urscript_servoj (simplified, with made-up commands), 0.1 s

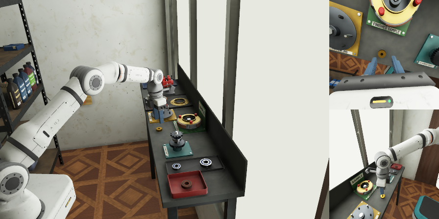R joints -58 56 54 -2 68 -157, 448 606 73, 4 1 -100, 58 -81 2, 43. Torso joints 504. Camera 635 -608 700, -11 90 -43, 99 10 -5
servoj([-1.0114, 0.9745, 0.9460, -0.0359, 1.1909, -2.7396])
rq_move(156)
set_torso([0.504])

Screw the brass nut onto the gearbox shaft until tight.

servoj([-1.0088, 1.0242, 0.8968, 0.0009, 1.2174, -2.7901])
